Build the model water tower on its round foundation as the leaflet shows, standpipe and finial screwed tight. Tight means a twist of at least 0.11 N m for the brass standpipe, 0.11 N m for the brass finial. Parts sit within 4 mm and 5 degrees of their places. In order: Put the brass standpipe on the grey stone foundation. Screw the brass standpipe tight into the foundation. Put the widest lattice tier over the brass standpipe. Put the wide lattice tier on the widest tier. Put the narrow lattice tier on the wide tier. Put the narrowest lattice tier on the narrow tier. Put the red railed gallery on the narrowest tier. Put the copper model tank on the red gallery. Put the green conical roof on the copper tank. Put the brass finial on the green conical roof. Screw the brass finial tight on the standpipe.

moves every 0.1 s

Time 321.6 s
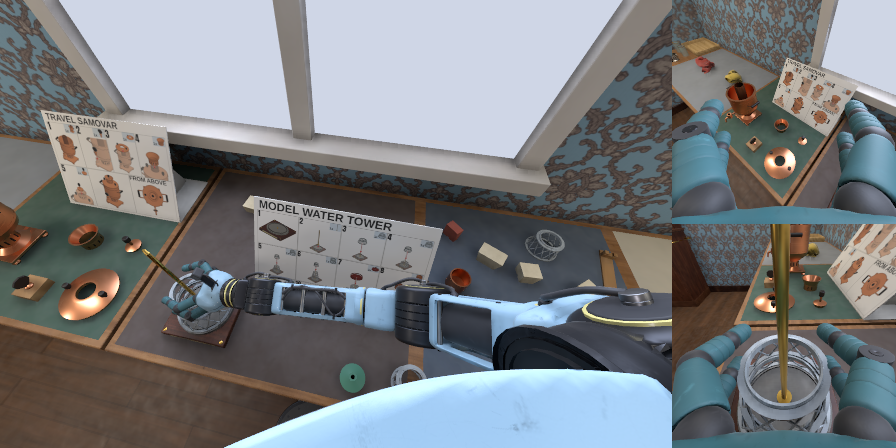C554 R412646307407530519520501598062t519461631i519539631m481547631r481452631e536609282 L349553289456538581588500548112t519566631i519434631m481434631r481566631e390589195 E482554

R503498499t500477500i500525500m500475505r500527505
Rm500478506r500523506
R502498499t500486499m500481506r500520506
Rm500483504r500518504
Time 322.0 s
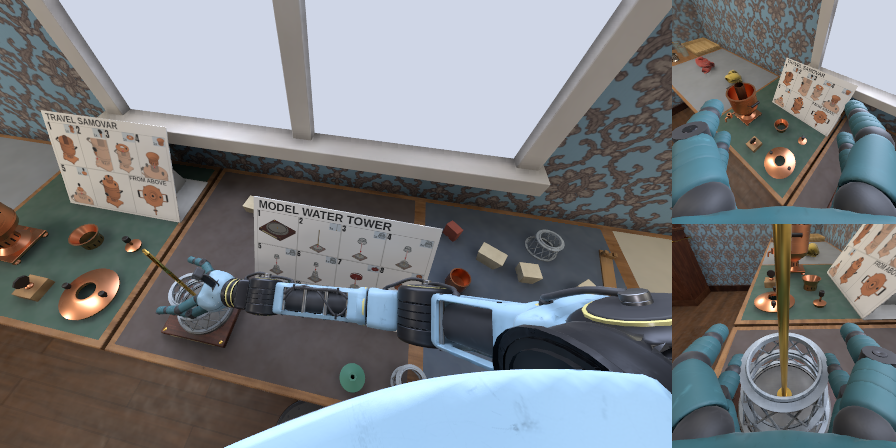C554 R413645307407530519520500598109t519438631i519563631m481550635r481450635e537610282 L349553289456538581588500548112t519566631i519434631m481434631r481566631e390589195 E482554

R500499500m500485503r500516503
Rm500488503r500514503
R500500500m500490502r500511502
Rm500492501r500509501
R501500500m500494500r500506500
Rm500497500r500504500
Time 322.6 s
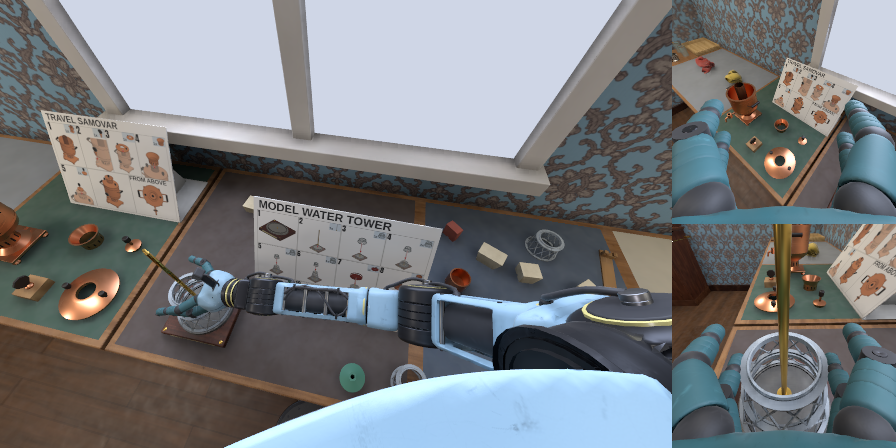C554 R413645307407530519520500598112t519436631i519564631m481552636r481448636e537610282 L349553289456538581588500548112t519566631i519434631m481434631r481566631e390589195 E482554

R501499500m500499499r500501499
Rm500502499r500499499
Rm500504498r500497498
Rm500506498r500495498
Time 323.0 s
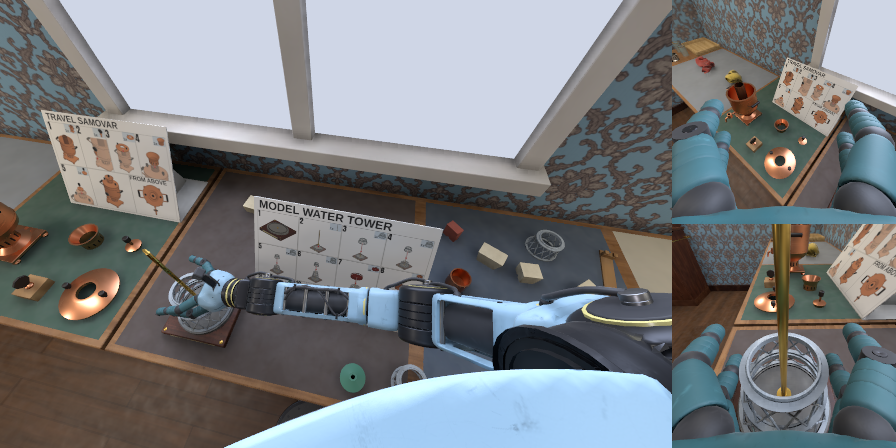C554 R413645307407530520521500598112t519436631i519564631m481553635r481447634e538610282 L349553289456538581588500548112t519566631i519434631m481434631r481566631e390589195 E482554

Rm500509497r500493498
Rm500508497r500491498
Rm500507498
Rr500495498
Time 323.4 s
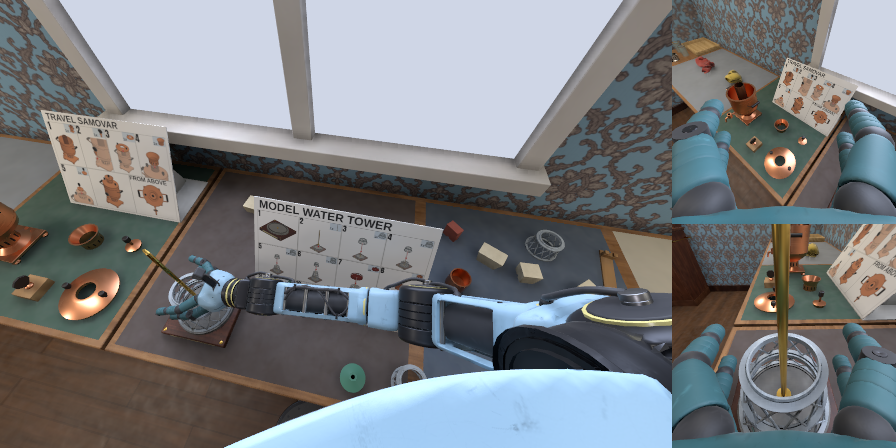C554 R413645307407530520520500598112t519436631i519564631m481562632r481439632e538610282 L349553289456538581588500548112t519566631i519434631m481434631r481566631e390589195 E482554

hold
R502499499
hold
hold
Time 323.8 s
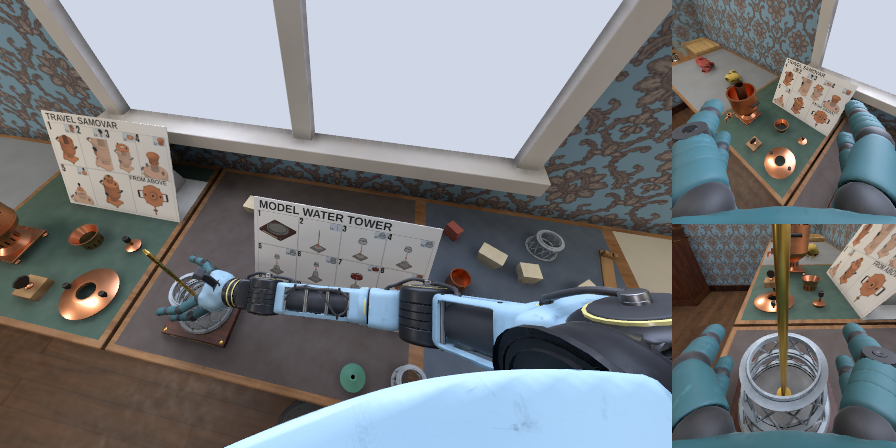C554 R413645307407530520520500598112t519436631i519564631m481564631r481436631e538610282 L349553289456538581588500548112t519566631i519434631m481434631r481566631e390589195 E482554

R502500499
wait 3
R505492498t500498500i500502500m500502500r500497500
R510483497
R517473496t500498500e522499512
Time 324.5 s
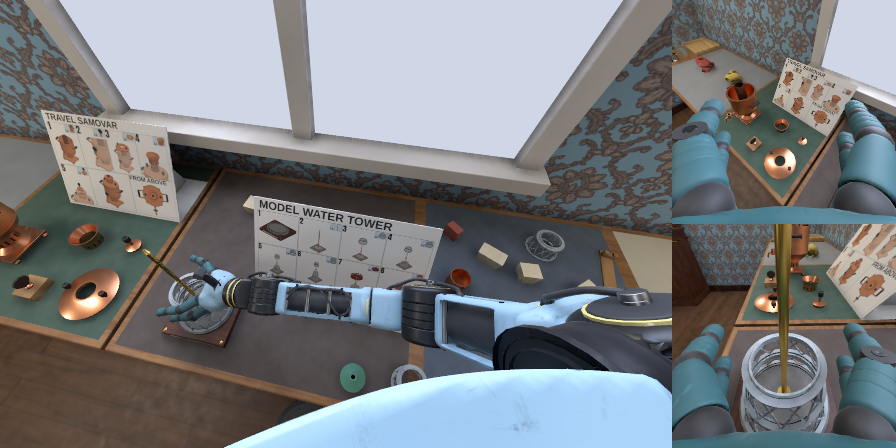C554 R415643307407530520521500598112t519434631i519566631m481566631r481434631e540610283 L349553289456538581588500548112t519566631i519434631m481434631r481566631e390589195 E482554

R522465496t500505500i500495500m500495500r500505500e527499513
R528457496500504499500t500505500i500495500m500495500r500505500e530502505
R533450498499509498500t500505500r500505500e529507493
R540444502499516497500t500503501i500496501m500496501r500505501e527510483
